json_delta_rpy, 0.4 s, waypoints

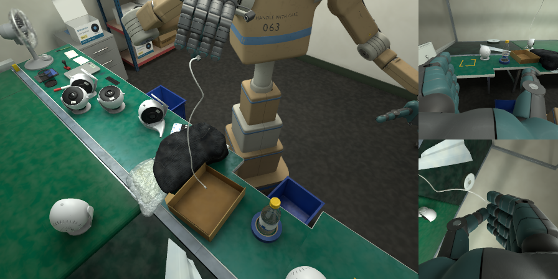R 516 -433 694, 82 -44 -36, 46 13 88, 0, tips 0 -11 179, 43 7 183, 14 7 183, -14 7 183, -43 7 183. L 589 355 268, 50 -86 -7, -87 -50 1, 156, tips 0 97 180, 43 -93 183, 14 -93 183, -14 -93 183, -43 -93 183. Camera 1030 -519 966, -65 13 -75, 23 97 -4

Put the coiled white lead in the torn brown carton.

{"right": {"position": {"x": -0.3, "y": -0.1, "z": -3.0}, "rotation": {"roll": 0.1, "pitch": -0.1, "yaw": 0.5}, "thumb": {"thumb_x": 0.0, "thumb_y": 3.7, "thumb_z": -1.6}, "index": {"index_x": 0.0, "index_y": -0.8, "index_z": -0.4}, "middle": {"middle_x": 0.0, "middle_y": -2.2, "middle_z": -0.4}, "ring": {"ring_x": 0.0, "ring_y": -0.8, "ring_z": -0.4}, "little": {"little_x": 0.0, "little_y": -0.8, "little_z": -0.4}}, "left": {"position": {"x": -0.2, "y": -0.7, "z": -3.5}, "rotation": {"roll": 0.0, "pitch": -0.1, "yaw": 0.0}}}
